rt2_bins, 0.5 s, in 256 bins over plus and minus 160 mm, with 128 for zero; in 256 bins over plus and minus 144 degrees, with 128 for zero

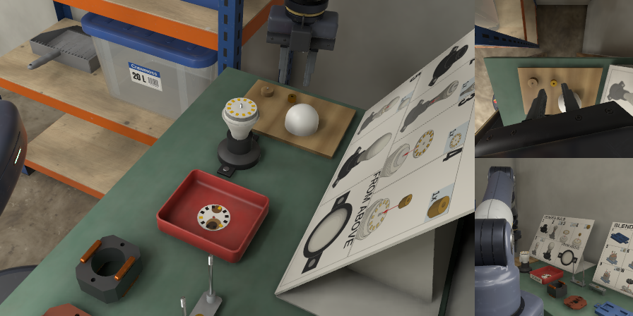R 595 311 64, 0 -1 -100, 99 -15 0, 32. Camera 493 -394 547, 1 71 -70, 100 3 3

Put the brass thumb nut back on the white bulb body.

0 128 128 98 128 128 128 195
